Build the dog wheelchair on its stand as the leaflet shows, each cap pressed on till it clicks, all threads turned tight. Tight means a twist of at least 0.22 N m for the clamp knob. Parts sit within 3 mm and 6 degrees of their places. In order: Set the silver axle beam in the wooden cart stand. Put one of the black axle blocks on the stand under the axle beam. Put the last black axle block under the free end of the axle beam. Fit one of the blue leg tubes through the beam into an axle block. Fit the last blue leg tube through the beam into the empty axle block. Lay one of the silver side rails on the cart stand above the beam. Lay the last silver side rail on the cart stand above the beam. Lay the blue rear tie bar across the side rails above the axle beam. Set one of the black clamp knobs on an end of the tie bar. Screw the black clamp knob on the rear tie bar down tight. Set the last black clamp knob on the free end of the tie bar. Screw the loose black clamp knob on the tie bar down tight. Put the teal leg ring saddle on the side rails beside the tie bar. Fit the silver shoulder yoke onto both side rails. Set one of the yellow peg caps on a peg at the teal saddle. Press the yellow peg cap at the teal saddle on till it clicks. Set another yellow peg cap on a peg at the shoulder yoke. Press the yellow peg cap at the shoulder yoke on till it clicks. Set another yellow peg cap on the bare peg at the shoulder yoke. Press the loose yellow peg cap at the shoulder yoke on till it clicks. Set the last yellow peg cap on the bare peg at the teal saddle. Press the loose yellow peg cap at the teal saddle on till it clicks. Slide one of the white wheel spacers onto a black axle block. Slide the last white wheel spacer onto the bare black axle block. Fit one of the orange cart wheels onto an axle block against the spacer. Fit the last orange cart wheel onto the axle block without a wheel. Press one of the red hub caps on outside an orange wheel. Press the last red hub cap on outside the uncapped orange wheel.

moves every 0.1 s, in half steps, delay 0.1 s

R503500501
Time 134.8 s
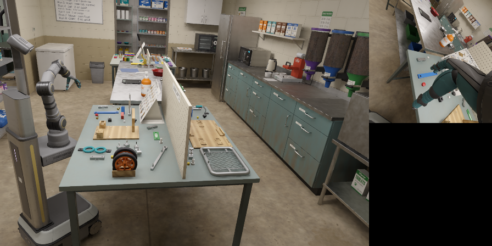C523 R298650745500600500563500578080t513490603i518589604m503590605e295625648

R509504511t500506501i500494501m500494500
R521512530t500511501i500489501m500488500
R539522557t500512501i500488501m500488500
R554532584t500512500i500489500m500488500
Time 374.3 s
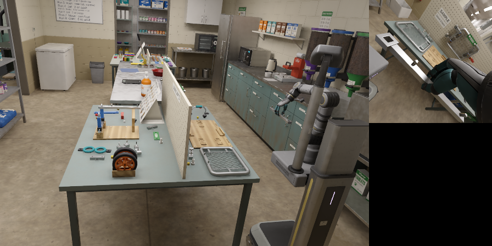C523 R681649669500600500401500488011t513527605i517551605m502551605e712598597

B430512428
B429513426
B427514425
B426514423
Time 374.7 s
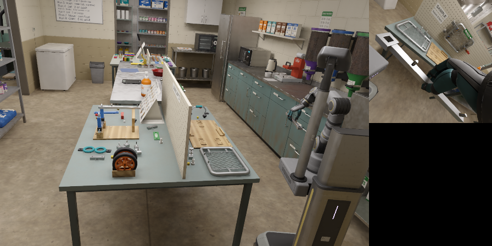C523 R693649648500600500400500506011t513527605i517551605m502551605e711598576

B424514422
B422513423
Rt500512497m501497499 B421513422
B422515420
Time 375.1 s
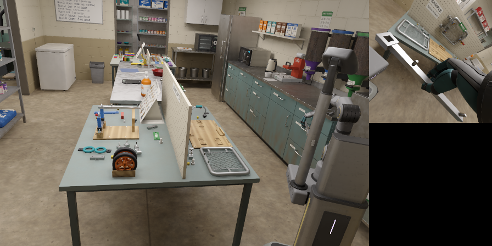C523 R703649621499600500404499529011t513527605i518551605m503551605e703598545

B424515420
B425515420
B426515421
B426515423
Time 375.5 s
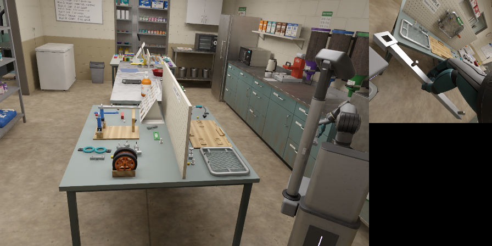C523 R702649590501600500413501550011t513527605i518551605m503552605e687598516

B428513425
B430513427
B431513429
B433512431
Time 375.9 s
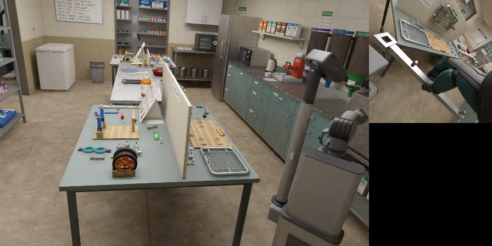C523 R700649560500600500428500569011t513527605i518551605m503552605e664598491

B436511434
B439511437
B442510440
B445509443
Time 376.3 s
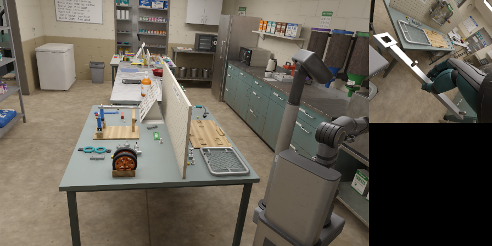C523 R691649537500600500442500582011t513527605i518551605m503552605e643598476

B449508447
B453508451
B457507456
B460506460
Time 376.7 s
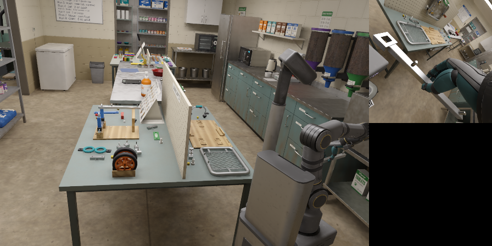C523 R681649521500600500455500589011t513527605i518551605m503552605e625598468

B465505464
B469503468
B474501472
B479501477
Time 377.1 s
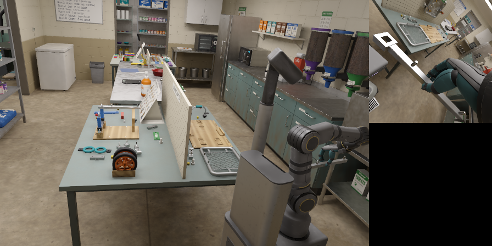C523 R673649511500600500463500593011t513527605i518551605m503552605e614597464

B485501483
B490501488
B495501493
hold
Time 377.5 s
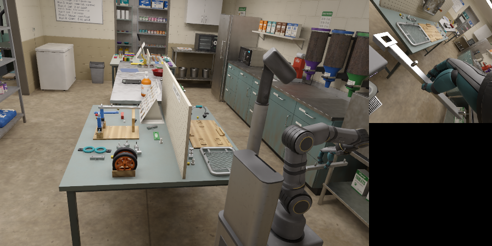C523 R671649508500600500467500594011t513527605i518551605m503552605e609597462

B498502500
B494502500
B488503500
Rt500512496i500493498m500496498 B483503500
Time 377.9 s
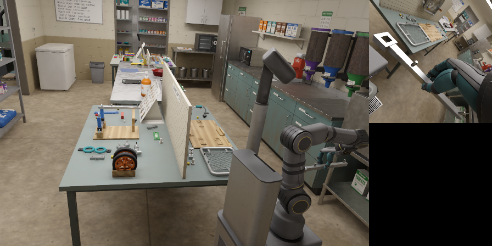C523 R670649508500600500467500594011t513527605i518551605m503552605e607597462

B479504500
B475505500
B471505500
B467506499
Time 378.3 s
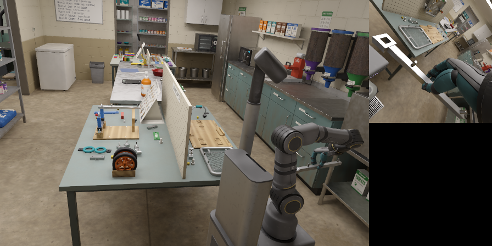C523 R659649506500600500467500594011t513527605i518551605m503552605e595598460

B464506499
B460507499
B457507499
B453508498
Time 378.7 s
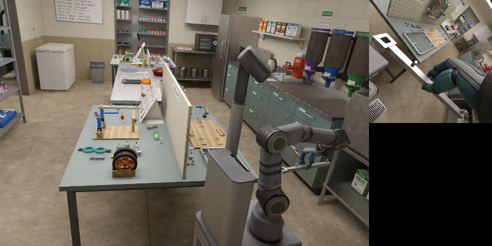C523 R643649503500600500467500594011t513527605i518551605m503552605e579598458

B450509498
B447509498
B444510498
B441510497
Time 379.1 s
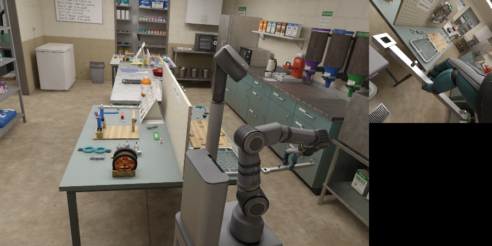C523 R624649500500600500468500595011t513527605i518551605m503552605e563598455

B438511497
B436511498
B434512498
B432512497
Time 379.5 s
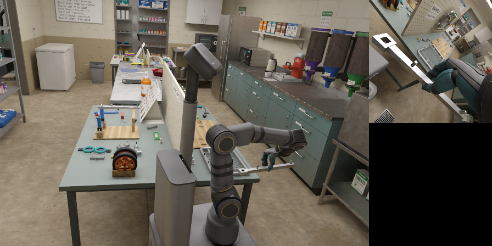C523 R598649495500600500468500595011t513527605i518551605m503552605e538598451

B429513497
B427513497
B426513497
B425513497
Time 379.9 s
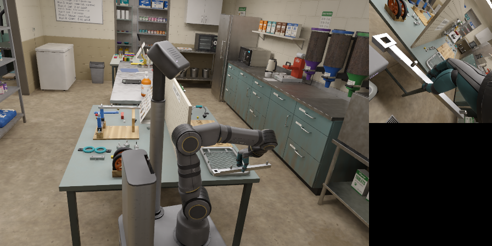C523 R564649490500600500469500595011t513527605i518551605m503552605e500598446

B424513497
B423513497
B423513497
B422514497
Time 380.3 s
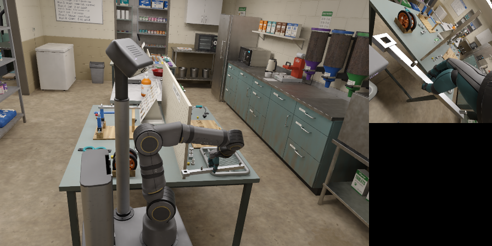C523 R533649485500600500470500595011t513527605i518551605m503552605e468598442

B422514497
B422514497
B423513497
B423513497
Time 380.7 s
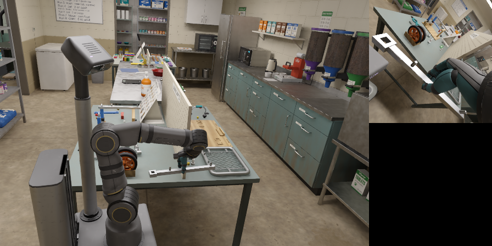C523 R500649481500600500471500596011t513527605i518551605m503552605e435598438

B424513497
B425514497
B426513497
Rt501512496 B427513498
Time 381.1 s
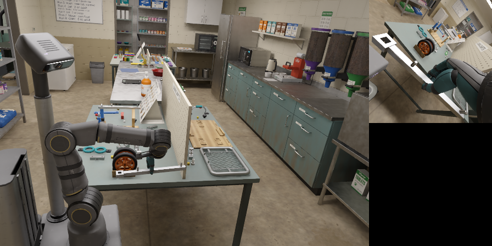C523 R469649476500600500472500596011t513527605i518551605m503552605e403598434

B429512498
B431512497
B433512497
B435512497
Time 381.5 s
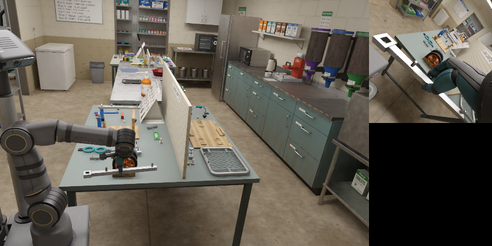C523 R443649473500600500473500596011t513528605i518551605m503552605e381598431

B438511498
B441510498
B444510498
B446509498
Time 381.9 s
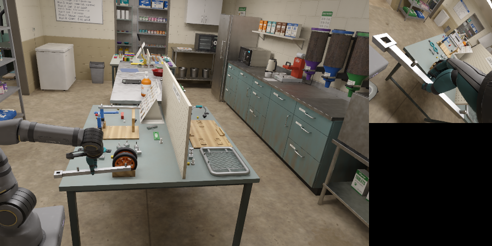C523 R415649470500600500473500596011t513528605i518551605m503552605e349598428

B449509498
B453508498
B456508498
B460507498
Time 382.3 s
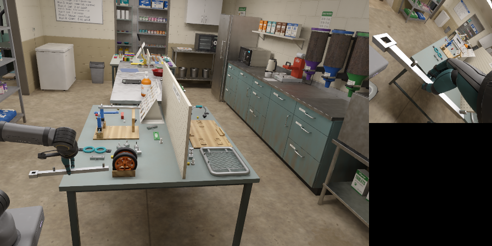C523 R394649467500600500474500597011t513528605i518551605m503552605e328598426

B463506499
B467506499
B471505499
B476504499
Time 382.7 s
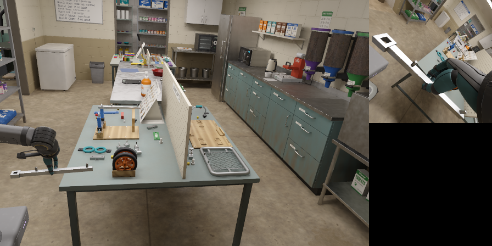C523 R380649466500600500474500597011t513528605i518551605m503552605e314598425

B480503499
B483503499
B487503500
B492502500
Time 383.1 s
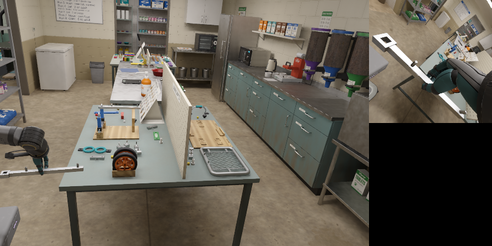C523 R374649465500600500474500597011t513528605i518551605m503552605e308598425

B496501500
hold
hold
hold
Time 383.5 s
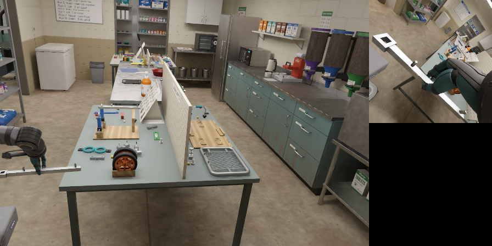C523 R372649465500600500474500597011t513528605i518551605m503552605e305598424

B500502500
B500508499
B501515499
B501522498
B502529498
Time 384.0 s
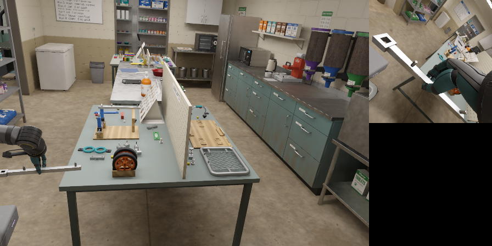C523 R371649467500600500475500597011t513528605i518551605m503552605e305598427

B502536497
B503543496
Rt502512496 B503549496
B503554496
